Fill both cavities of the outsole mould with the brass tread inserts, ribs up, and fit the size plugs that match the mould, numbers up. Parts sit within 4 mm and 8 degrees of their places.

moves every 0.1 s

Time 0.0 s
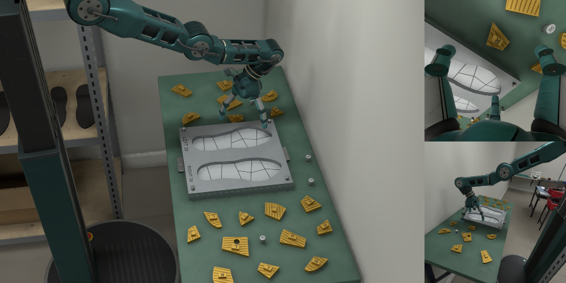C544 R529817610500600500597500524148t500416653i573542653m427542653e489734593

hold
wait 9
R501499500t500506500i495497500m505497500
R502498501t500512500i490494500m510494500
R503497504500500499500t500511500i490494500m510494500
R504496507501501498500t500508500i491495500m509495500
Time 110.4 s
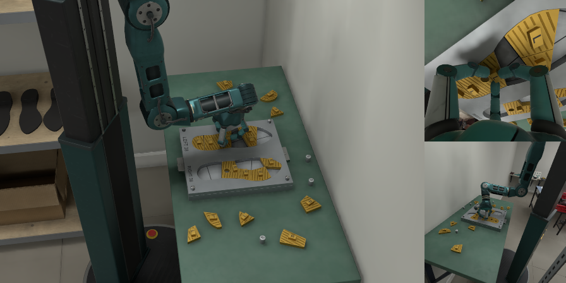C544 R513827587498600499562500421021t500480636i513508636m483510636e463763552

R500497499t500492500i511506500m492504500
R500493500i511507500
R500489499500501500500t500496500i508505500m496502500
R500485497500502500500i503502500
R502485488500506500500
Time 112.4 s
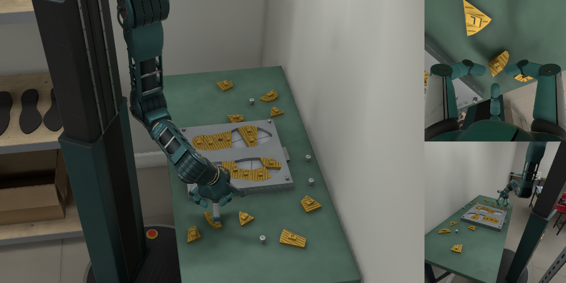C544 R502824511501600501418501443038t500473636i524514636m476514636e456763559

R498509495499503500500
R500505498
R500502499
R500501500
R500501500
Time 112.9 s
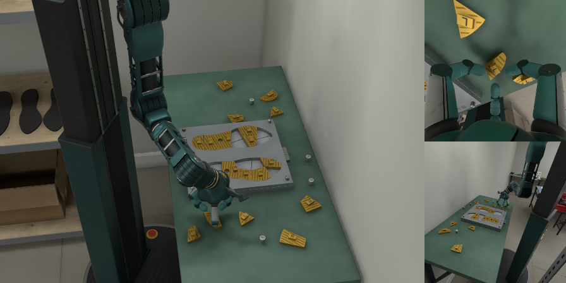C544 R501826510500600500417500444038t500473636i524514636m476514636e456763558

hold
hold
R500507500t500504500i498499500m502499500
R500513500t500506500i496498500m504498500
R500514500i496498500m504498500
R500510500t500503500i496498500m504498500
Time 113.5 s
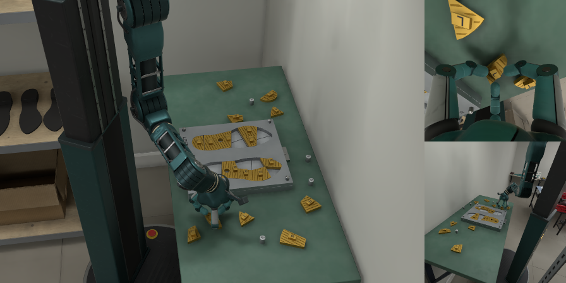C544 R501830510500600500417500444030t500478636i521512636m479512636e456763558

R500506500t500502500i496498500m504498500
R500503501t500503500i496498500m504498500
Rt500503500i496498500m504498500
Rt500499500i496498500m501500500
Ri496498500m499500500
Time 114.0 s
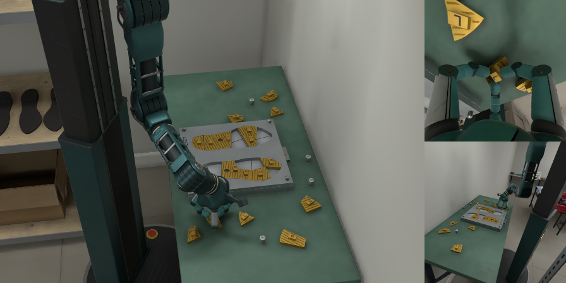C544 R501832510500600500417500444021t500480637i516509636m483510637e456763558

Ri496497500
Ri496497500
Ri495497500
Rt500508496i491495493m510494493
Rt500515491i483490484m519489485
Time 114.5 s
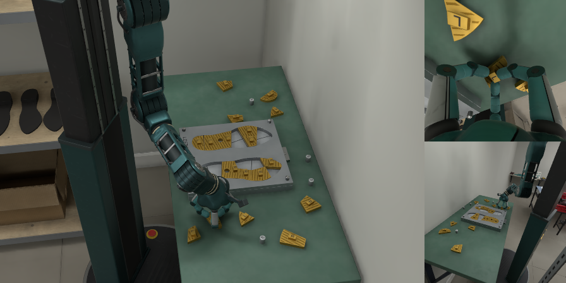C544 R501832510500600500417500444017t500480636i510506636m483510636e456763558

R500500500t500515491i484491484m519489485
hold
R500498500
R500488500
R500476501500499501500
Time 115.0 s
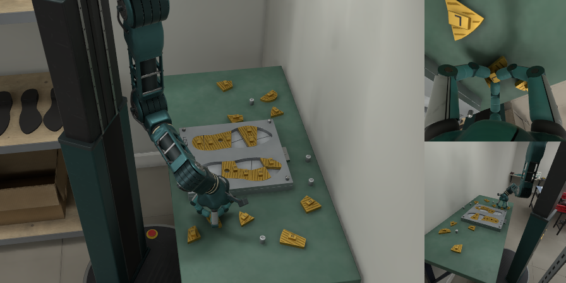C544 R501830510500600500417500444016t500481636i510506636m484509636e456763558

R503467506500496501500
R507465514500490500500
R514472528500480500500t500515489i482490483m521488483
R521483541500470500500t500517487i480489480m523487480
R526493551501463500500t500519486i478488477m525486477
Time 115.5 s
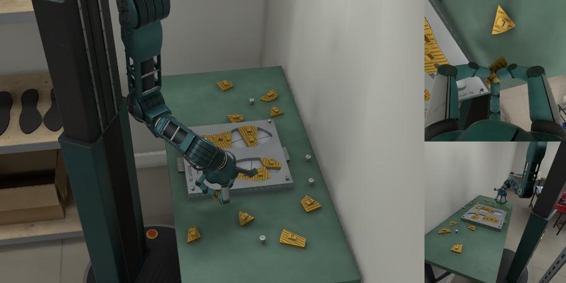C544 R507816521500600499436499423016t500481636i510506636m484509636e454763558

R528498555501460500500
R529500557501460500500
R529500557501461500500
R531500560502461499500
R533499564502461499500
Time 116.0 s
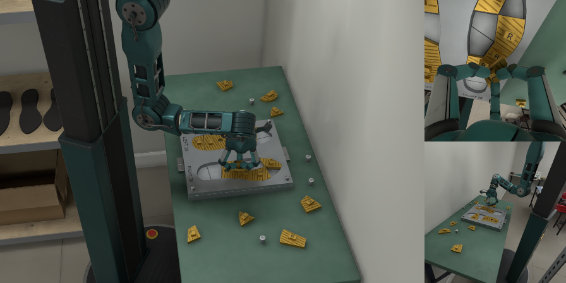C544 R523815551500600499503499400016t500481636i510506636m484509636e460763551

R533499564502465498500
R531500562502469498500
R527502554502475499500
R523503545501480501500
R518505535501485501500
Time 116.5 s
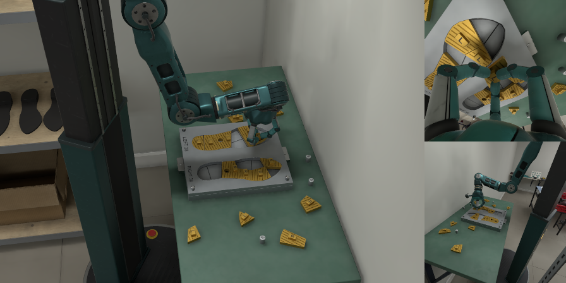C544 R539816580501600500553500415016t500481636i510506636m484509636e483760555

R513505526501490501500
R508506515501494500500
R504505507501497500500
R501504502
hold
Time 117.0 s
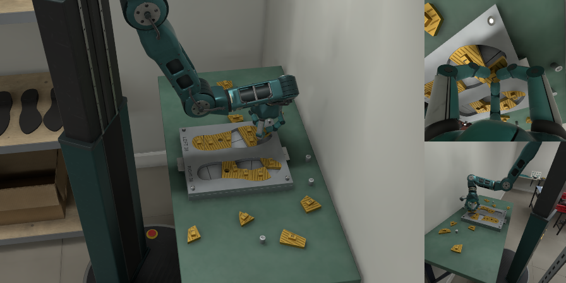C544 R543819588499600501562501422016t500481636i510506636m484509636e490758558

R501501500
Rt500519485i478488478m525486477
R500500500
hold
hold
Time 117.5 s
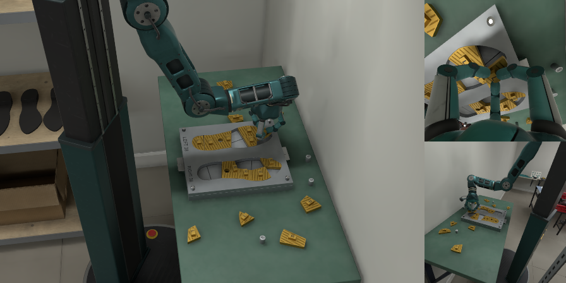C544 R543820588500600501562501421016t500481636i510506636m484509636e490758558

R501503500499499500500
R501507500499499501500
R501508500
R500507500
R500506500
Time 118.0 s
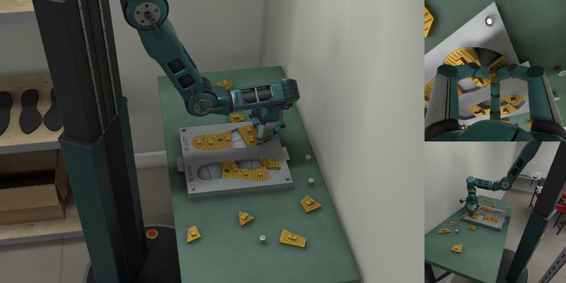C544 R544824588499600500563501422016t500481636i510506636m484509636e492757559

R500506500i478488478m526487477
R500506500i478488479m526487477
R501506500i478489479m526487476
R501504500500501500500i478489478m526487476
R500502499500502500500i478489478m526487476
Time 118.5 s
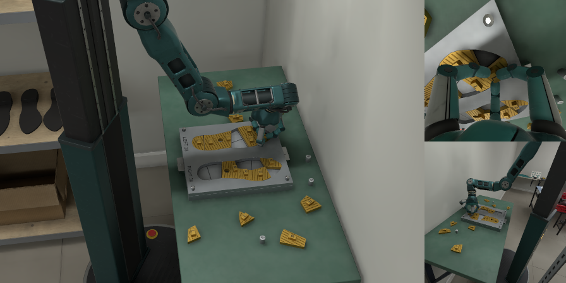C544 R544827588499600500562501421016t500481636i510506636m484509636e492757559

Ri478489478m526487476
R500500500i478489478m526487476
Ri478489479m526487477
Ri478489479m526487477
Ri478489479m526487477
Ri478489478m526487476
R500500500t500515489i483491485m521490483
Rt500505497i493497496m508496496
R500501500t500499500i500500501m500500501
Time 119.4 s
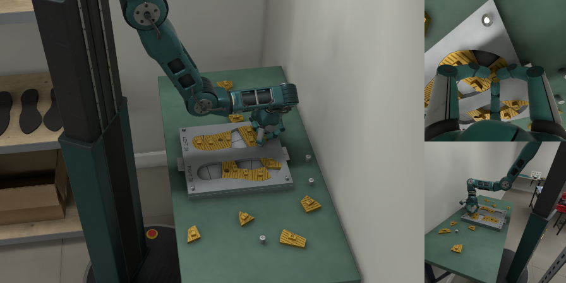C544 R544827588499600500561501421016t500481636i510506636m484509636e492757559

Ri501501500m499501500
Rt500498500i502501500m498501500
R500500500t500498499i502501499m498501499
R500499500t500495500i507504500m496503500
R500496500t500492500i512507500m492504500
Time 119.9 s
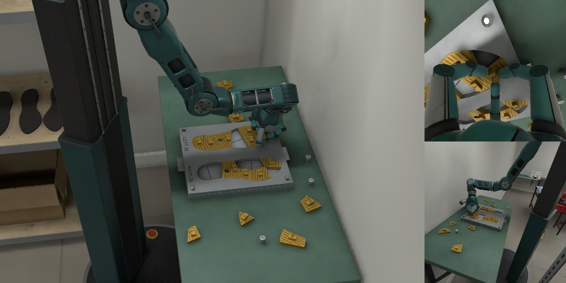C544 R544827588499600500561501421027t500476636i515509636m479512636e492757559

R499492500t500495501m495503500
R499489500m498501500
R499488500
R500487500
R500487500
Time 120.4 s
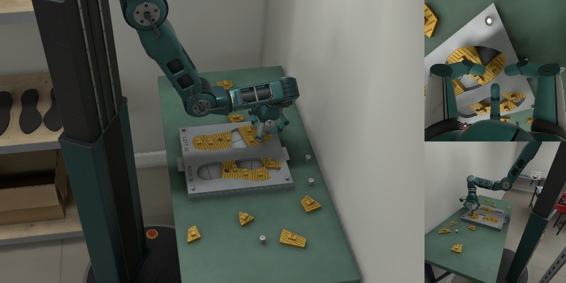C544 R543820588499600500561501421038t500472637i523513636m476514636e491757558

R500492499
hold
hold
hold
B500500502
B500500508
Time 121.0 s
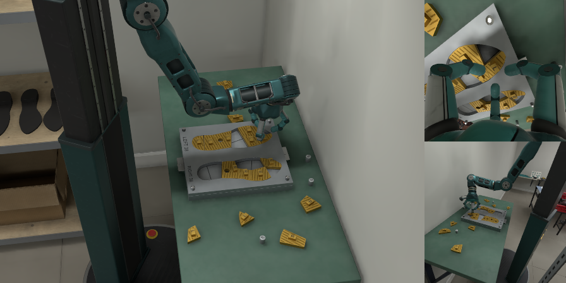C544 R543819588499600500561501421038t500472637i523513636m476514636e491757558

B500500517
B500500527
R500500501 B500500535
B500500543
B501500550
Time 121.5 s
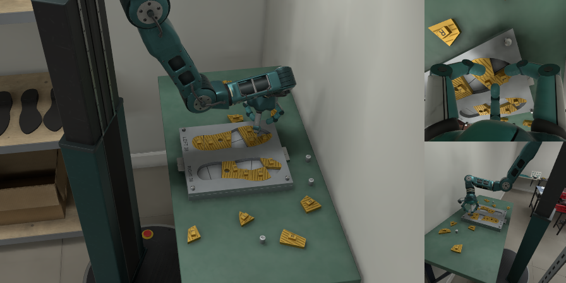C544 R540819599499600500569501428038t500472637i523513636m476514636e490757564

R500500501 B501500557
B500500564
B500500570
B501500574
B501500577
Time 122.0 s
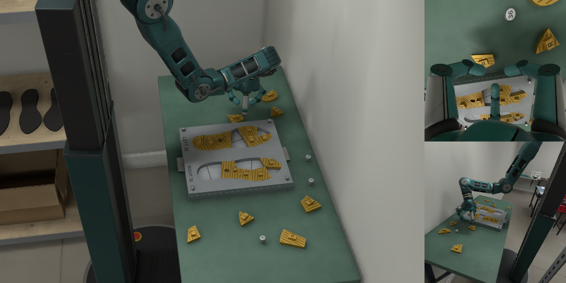C544 R527819621499600500584501446038t500472637i523513636m476514636e488757576

R499500500 B501500581
B501500583
B501500584
B501500584
B501500584
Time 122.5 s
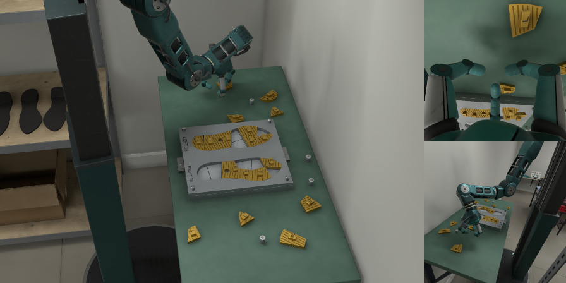C544 R503819644499600499597501474038t500472637i523513636m476514636e480757589

B501500581
B501499579
B501499575
B501499571
B501499564
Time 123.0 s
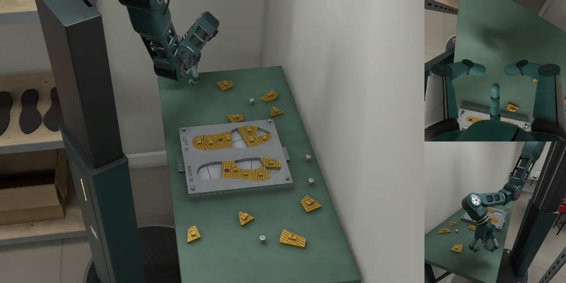C544 R476819658499600499600501503038t500472637i523513636m476514636e470757598

B501499558
R501500500 B500499551
B500499544
B501499535
B501499527
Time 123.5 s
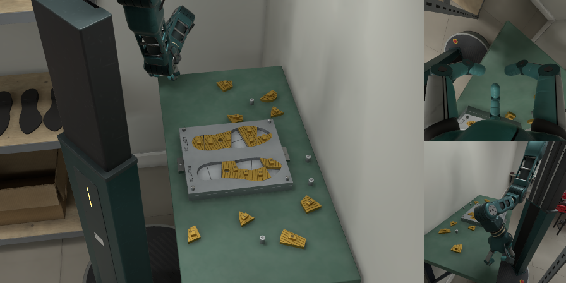C544 R458819663499600499598501521038t500472637i523513636m476514636e462757603

R501500500 B501499519
B501499510
R501499500
hold
hold
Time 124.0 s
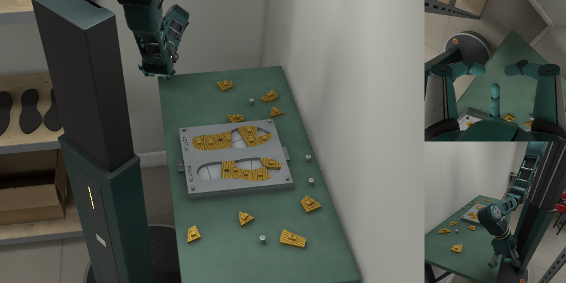C544 R454819664499600499597501524038t500472637i523513636m476514636e460757604

B500500500
R503500500500502500500
R510500501500505500500
R524500501500513500500
R540500502500521500500
